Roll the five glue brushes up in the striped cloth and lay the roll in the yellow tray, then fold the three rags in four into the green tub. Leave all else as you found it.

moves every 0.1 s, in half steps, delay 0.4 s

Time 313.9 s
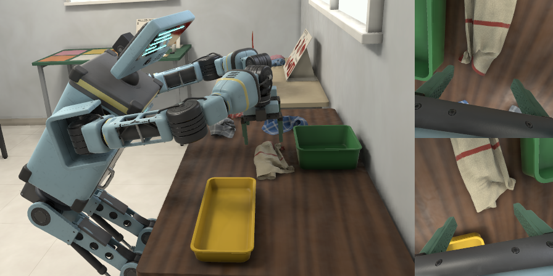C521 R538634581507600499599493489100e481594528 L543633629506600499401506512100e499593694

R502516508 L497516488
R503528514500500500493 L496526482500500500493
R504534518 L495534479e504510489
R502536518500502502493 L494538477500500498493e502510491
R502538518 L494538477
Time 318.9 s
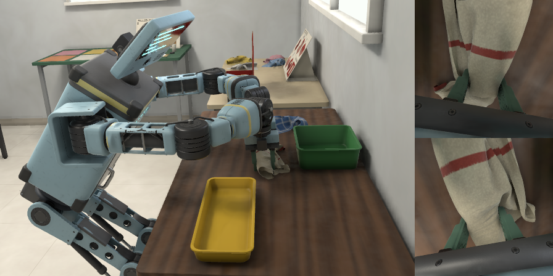C521 R539661588507600499599493489048e484608531 L541661620507600499401508510044e501606690

hold
hold
hold
hold
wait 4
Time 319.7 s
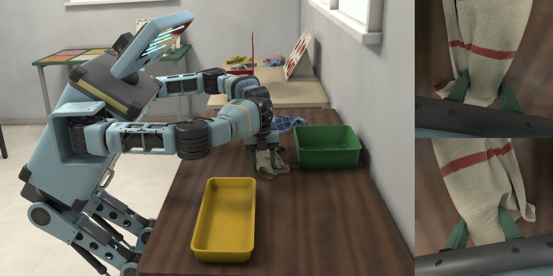C521 R539661588507600499599493489048e484608531 L541661620507600499401508510044e501606690

hold
hold
hold
hold
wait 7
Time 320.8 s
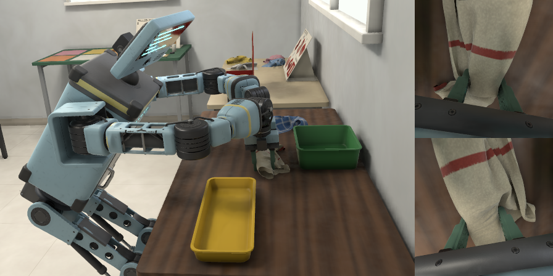C521 R539661588507600499599493489047e484608531 L541661620507600499401507510044e502606690

hold
hold
hold
hold
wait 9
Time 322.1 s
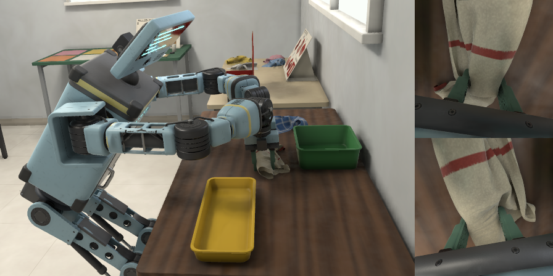C521 R539661588507600499599493489047e484608531 L541661620507600499401507510044e502606690

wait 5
R502498500 L500498500
R502492500 L498492500
R500482500 L498482499
R498474499 L496474499500502500500
R496470499 L494470499
R496472499 L494472499
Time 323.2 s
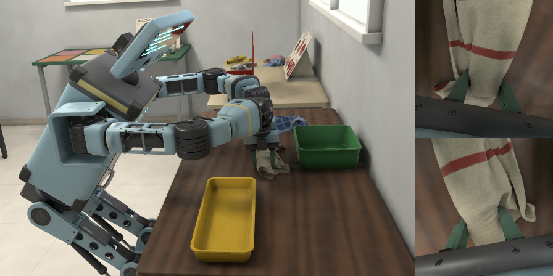C521 R540661588507600499599493489047e484608531 L541660620507600499401507510044e501606690

R496478501 L494478501
R498484500 L496484501
R500492500 L498490500
hold
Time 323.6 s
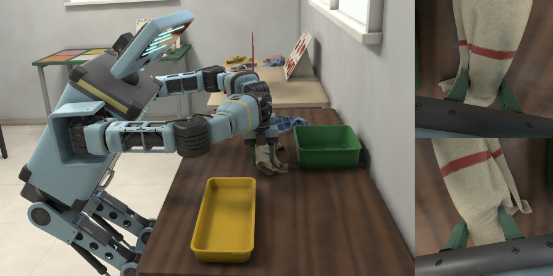C521 R539656588507600499599493489047e484606531 L540655620507600499401507511044e501604690

hold
hold
hold
L500500498500502498492
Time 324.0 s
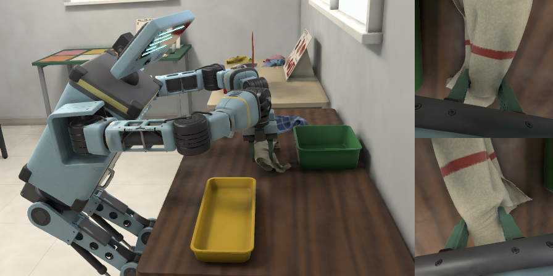C521 R538653588507600499599493489047e483604531 L540652620507600499401507511043e501602690

hold
hold
hold
hold
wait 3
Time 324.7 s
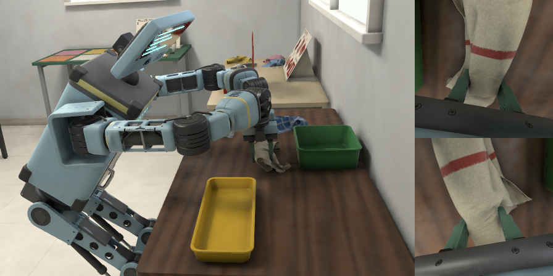C521 R538653588507600499599493489047e483604531 L540653620507600499401507511043e501602690

hold
hold
hold
hold
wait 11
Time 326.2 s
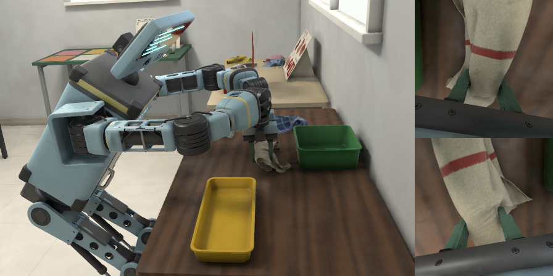C521 R538653588507600499599493489047e483604531 L540653620507600499401507511043e501602690

hold
hold
hold
hold
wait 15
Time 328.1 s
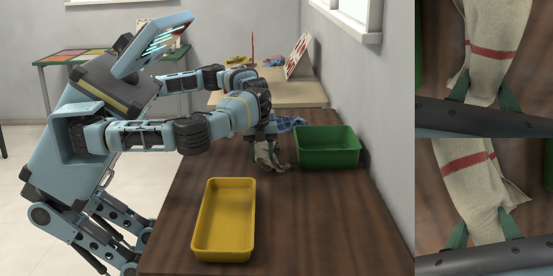C521 R538653588507600499599493489047e483604531 L540653620507600499401507511043e501602690

hold
hold
hold
hold
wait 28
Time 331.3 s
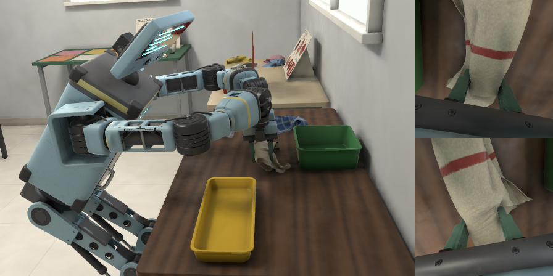C521 R538653588507600499599493489047e483604531 L540653620507600499401507511043e501602690

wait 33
R491486498500504502500 L491486498499502502500
R479472497501506504500 L483472496499504504500
R466456494501508506500 L472456494499508506500
R453450491500510510500 L461448491500510510500e498472492
R443454485501508514500 L449454485501508512500e498472490
R435464478502506516500e484478467 L440464479501506514500
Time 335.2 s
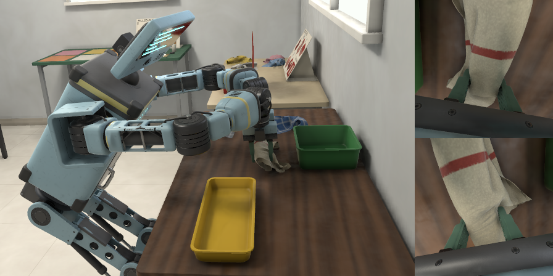C521 R537652588506600499599494488047e483604530 L539652620506600499401506511043e501602690

R430474473502504516500 L432476473502504516500
R429480470502502516500 L429482470502502516500
R427486470502500518500e478498458 L427486470502500516500
R427488470502500518500e473480457 L427486470502500516500
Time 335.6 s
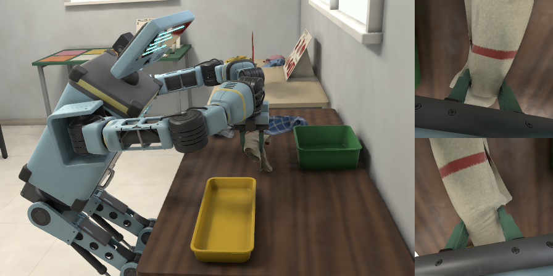C521 R528643586499600500599501483047e481600526 L531642618500600500401500517043e501597689

R427488470502502518500e471480457 L429486470500502516500
R427486470500502518500e472492459 L429486470500502516500e499500486
R427486470500500518500e472500461 L427486468500502518500e500498473
R427488470502500518500e470504462 L427486470502502518500
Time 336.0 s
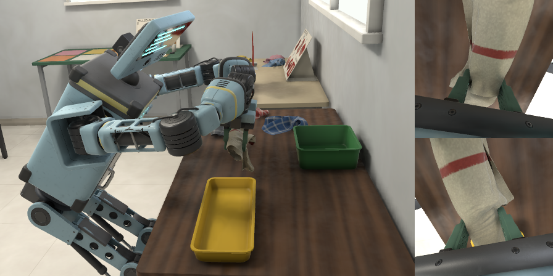C521 R513638580488599502598512482047e477598517 L516638612488599501402488517043e501596685

R427486470502502518500e468504462 L429486468502502516500
R430486471502502516500e469502464 L431486469501502514500e498498482
R441490477501500514500e475502471 L443490476501500512500e500506473
R459492485500500510500 L461492483500500510500e500508482
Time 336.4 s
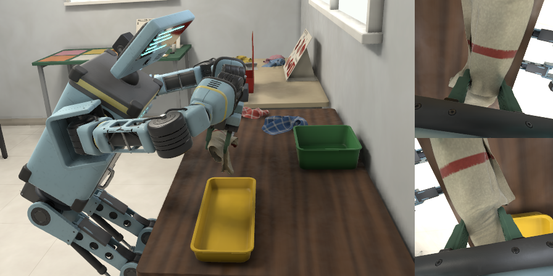C521 R497635573476597503595525482047e470596508 L501635606475597502405475517043e501595680

R480494492 L479494491
R491498498
R498500500500500502492 L500500498498502500492
L502500500
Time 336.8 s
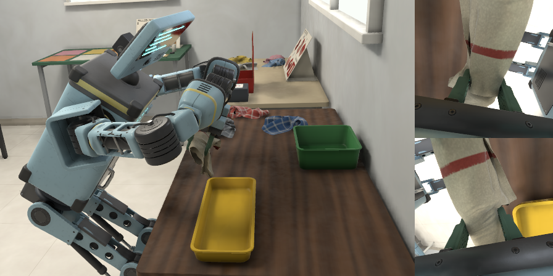C521 R483633567465594504592535483047e464596500 L486632600465594504408465517043e500595674

R502500500500502500492
hold
L500500500500500498500
hold
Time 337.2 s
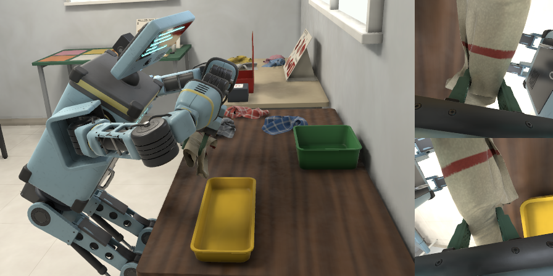C521 R480632566463593504591537483038e463596498 L484632599462593504409462517042e500596672

R500500500500500502492
hold
hold
hold
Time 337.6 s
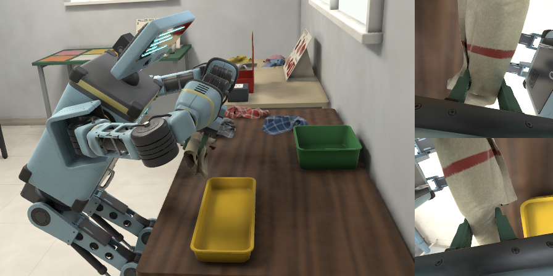C521 R480632566463593505591537483035e463597498 L484632598462593504409462517042e500596673

hold
B500497500
B500492500
B500488500
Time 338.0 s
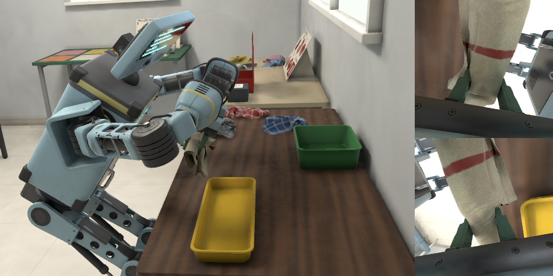C521 R480632566462593505591538483035e463597498 L484632598462593504409462517042e500596673

B500484500
B500480500
B500476500
B500472500
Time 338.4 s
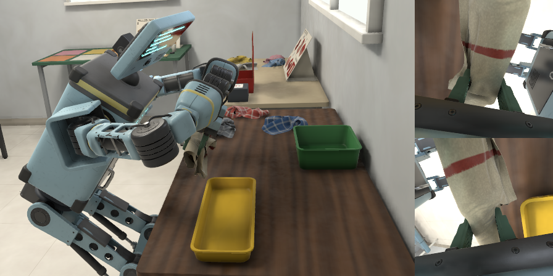C521 R480632565462593505591538483035e463597497 L484632598462593504409462517042e500596671

B500470500
B500468500
B500465500
B500463500
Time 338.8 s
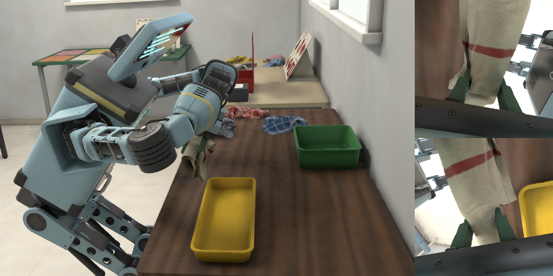C521 R479632557462592505591538483035e462597489 L483632589462593504409462517042e499596663

B500463500
B500462500
R500500502 B500462501
B500462501
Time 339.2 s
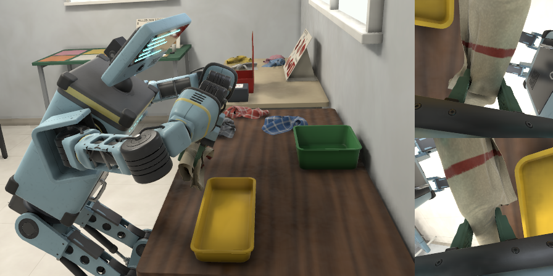C521 R477632543462592505591538483035e460597475 L481632575462593504409462517042e498596649

B500464500
B500465500
B500467500
B500470500
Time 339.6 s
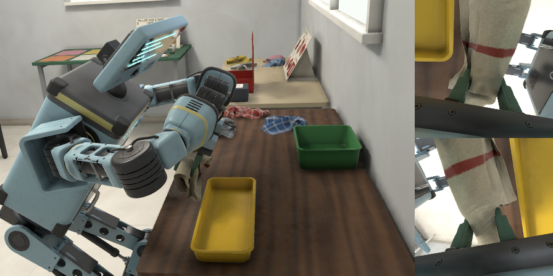C521 R476632526462592505591538483035e458597458 L480632559463593504409462517042e496596633

B500472500
B500475500
B500479500
B500484500
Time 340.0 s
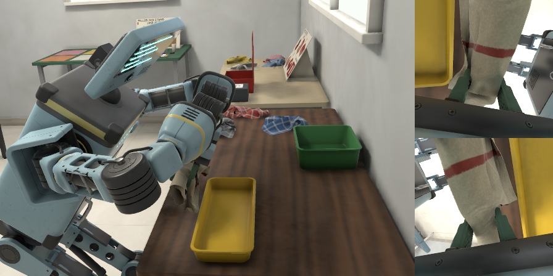C521 R474632511462592505591538483035e457597443 L478632543463593504409462516042e494596618

B500487500
B500492500
B500496500
hold
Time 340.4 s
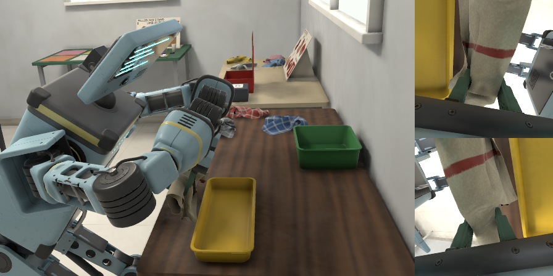C521 R473632500462592505591538483035e455597432 L477632532463593504409462516042e493596607

hold
hold
hold
R500500500500500500500 L500500500500500500500
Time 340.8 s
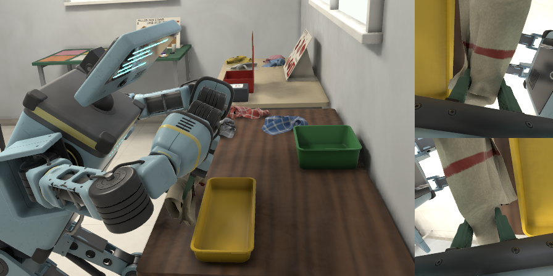C521 R472632496462592505591538483035e455597428 L476632528463593504409462516042e492596603

hold
hold
hold
hold
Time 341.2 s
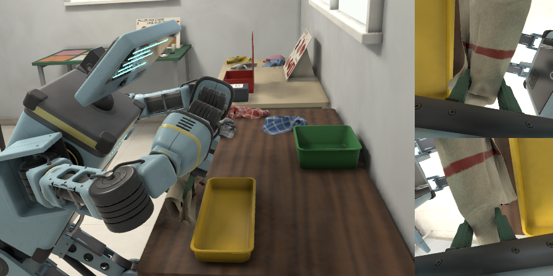C521 R472632496462592505591538483035e455597429 L476632529463593504409462517042e492596603

hold
hold
hold
hold
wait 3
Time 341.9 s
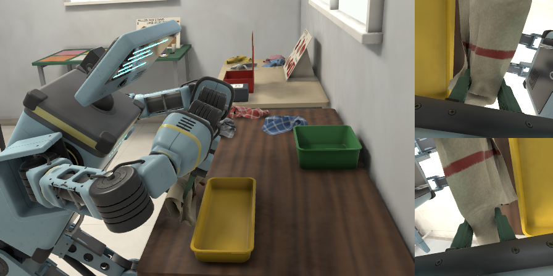C521 R472632496462593505591538483035e455597429 L476632529462593504409462516042e492596603

hold
hold
hold
hold
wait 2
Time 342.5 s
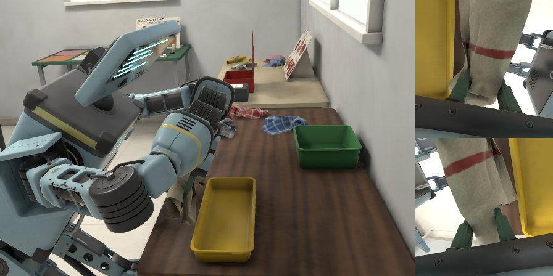C521 R472632496462593505591538483035e455597429 L476632529462593504409462516042e492596603

hold
hold
hold
hold
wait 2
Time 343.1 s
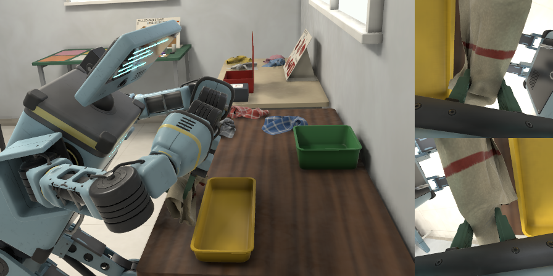C521 R473632496462593505591538483035e455597429 L476632529462593504409462516042e492596603

hold
hold
hold
hold
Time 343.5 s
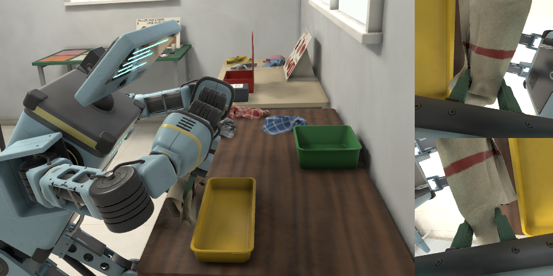C521 R473632496462593505591538483035e455597429 L477632529462593504409462516042e492596603

hold
hold
hold
hold
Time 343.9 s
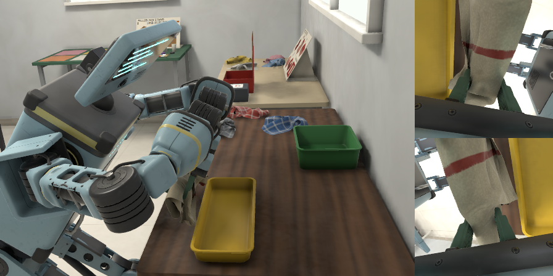C521 R473632496462593505591538483035e455597429 L477632529462593504409462516042e492596603

hold
hold
hold
hold
hold
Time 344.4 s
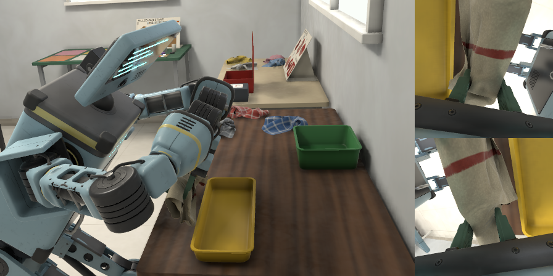C521 R473632496462593505591538483035e455597429 L477632529462593504409462516042e492596603

hold
hold
hold
R494506499 L492504500500500500500
R487512497499500502500 L487512497500500502500
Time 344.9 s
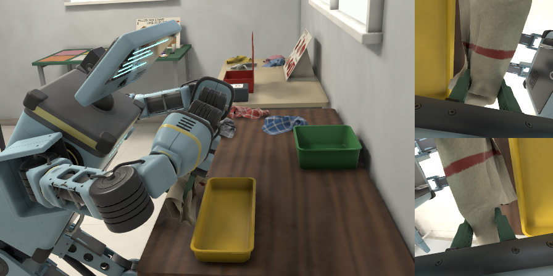C521 R473632496462593505591538483035e455597429 L477632529462593504409462516042e492596603

R483520496 L483520496
R480526494499500504500 L480524494501500504500
R481530496 L481530496501500504500
R485532497 L483532498
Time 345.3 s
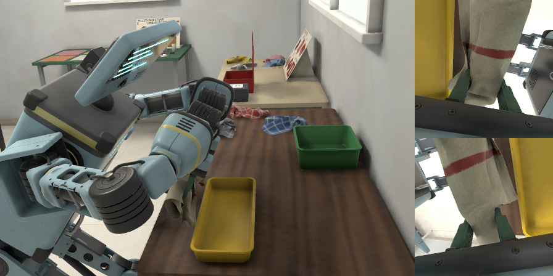C521 R472633496462592505591538484035e455597428 L476633529462592504409462516042e492596603

R491534498499500502500 L489534498500500502500
R498534499 L496534499
R508532498 L506532499
R516526498 L516526498
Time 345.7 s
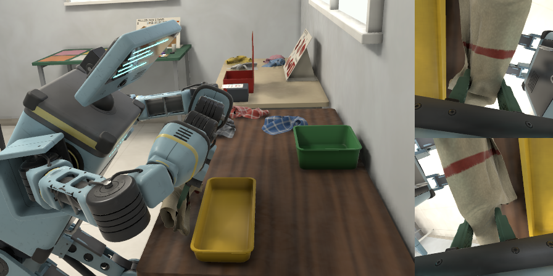C521 R468639495460592505590540483035e453600426 L472638528460591504410459516042e493600602

R526516496 L526516498e500500498
R532508497 L530508497
R534502496 L534504496
R534502496 L534502496
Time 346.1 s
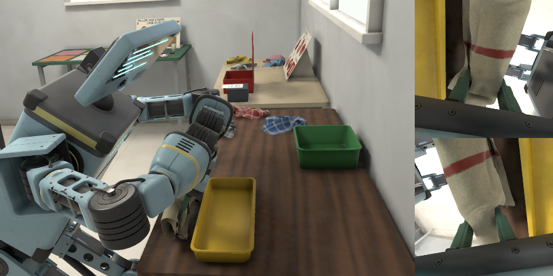C521 R469646495459591504590541484035e453604426 L473645527459591505411458516042e493604602

R534500496500502498500e511494512 L534500496
R535500494e508494508 L534500496501500498500
R535500494e508496508 L534500496501500496500
R536500496499502496500 L536500496
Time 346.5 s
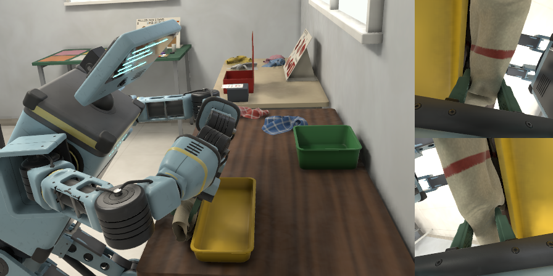C521 R476647494459591504590541484035e456605428 L480647526459591505411458517042e493605601

R536502496 L536502498499500496500
R534502496499500496500 L534504496499500494500
R532506495499500494500 L530506497500500492500
R528508495498500492500 L528508497500500490500
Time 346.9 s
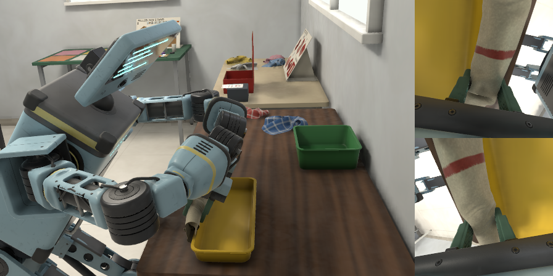C521 R484648493460592504590540484035e458605430 L488647525460591505410460516042e493605599

R526510496497502488500 L526510498499500488500
R522510497497502486500 L522510499499500486500
R518512498498500484500 L518512498498500484500e499486506
R516514498498500484500 L516514498498500482500e500490510
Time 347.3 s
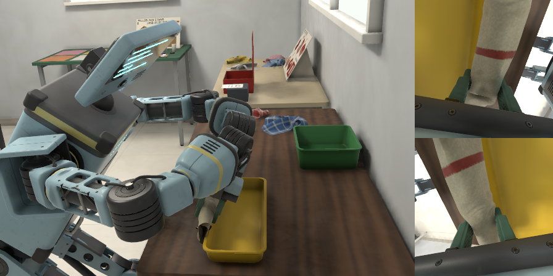C521 R491649492464593504592536484035e460605433 L495648525463593504408463516042e492605596

R516514498498502484500 L516514498498500482500e501494506
R516514498496502484500 L516514498498500484500
R516516498496502484500 L516516498498500484500
R516520498498500484500 L516520498498500484500
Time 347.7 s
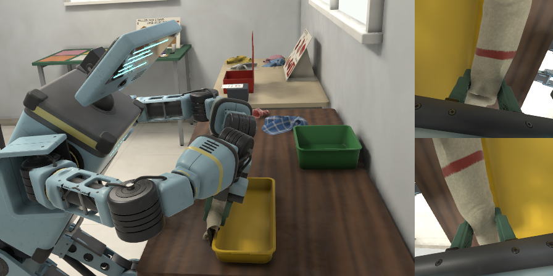C521 R496651492474596503595526483035e460605433 L500651524473596503405473517042e492603596

R518524498498500484500 L516522498498500484500
R518526496497502486500 L518526496498502484500
R516528496498502490500 L516528496499502486500
R512526497498502492500 L512526499498500490500
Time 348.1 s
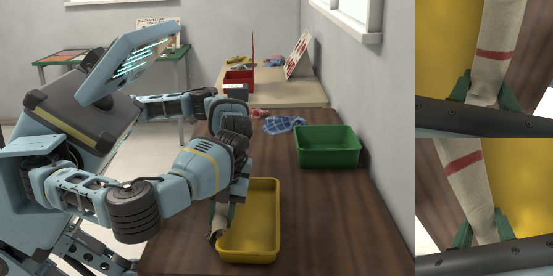C521 R500653492485599501597515483035e459605432 L504653524484599502403484517042e492602597

L508522498
hold
hold
hold
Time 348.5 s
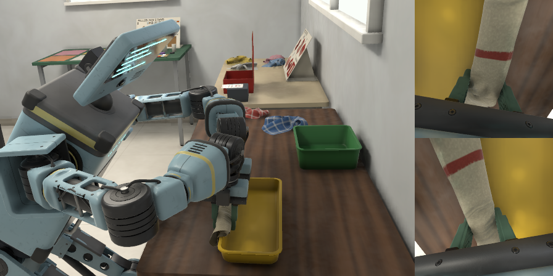C521 R502655491495600501598505483035e458606431 L506655523495600501402495517042e492602598

hold
hold
hold
hold
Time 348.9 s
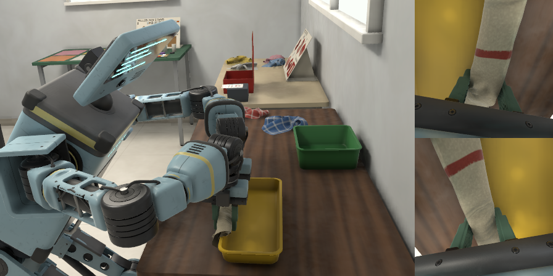C521 R503656491496600500598504483034e458607430 L507655523496600500402496517042e493602599

hold
hold
hold
hold
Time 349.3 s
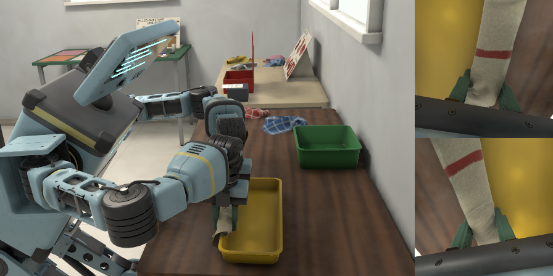C521 R503656491497600500598503483034e458607430 L507655523496600500402496517042e493602599

hold
hold
hold
hold
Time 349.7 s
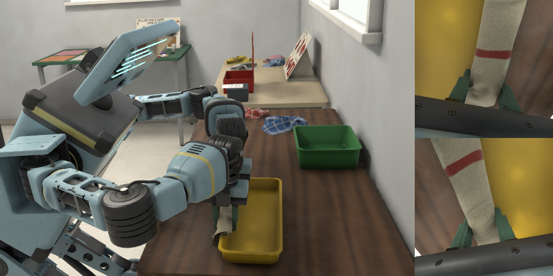C521 R503656491497600500598503483034e458607430 L507655523496600500402496517042e493602599

hold
hold
hold
hold
hold
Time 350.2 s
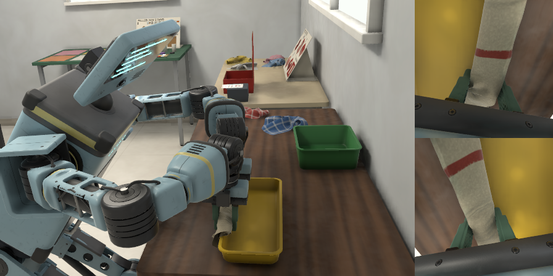C521 R503656491497600500598503483034e458607430 L507655523496600500402496517042e493602599

hold
hold
hold
hold
hold
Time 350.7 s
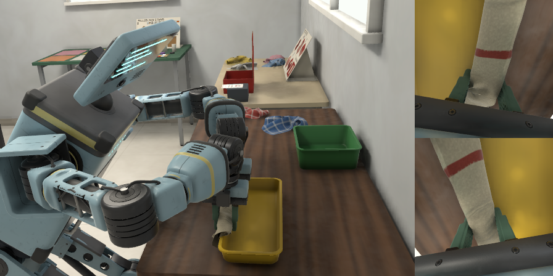C521 R503656491497600500598503483034e458607430 L507655523496600500402496517042e493602599

hold
hold
hold
hold
hold
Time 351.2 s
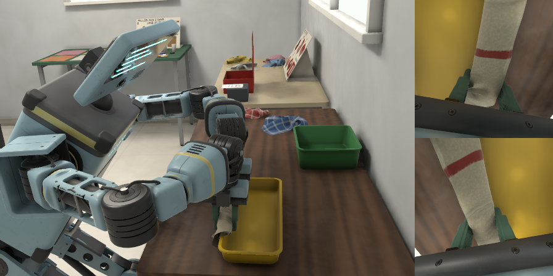C521 R503656491497600500598503483034e458607430 L507655523496600500402496517042e493602599

hold
hold
hold
hold
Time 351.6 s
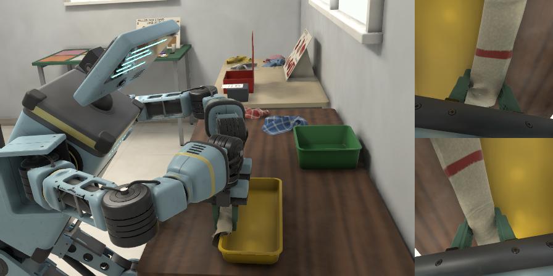C521 R503656491497600500598503483034e458607430 L507655523496600500402496517042e493602599

hold
hold
hold
hold
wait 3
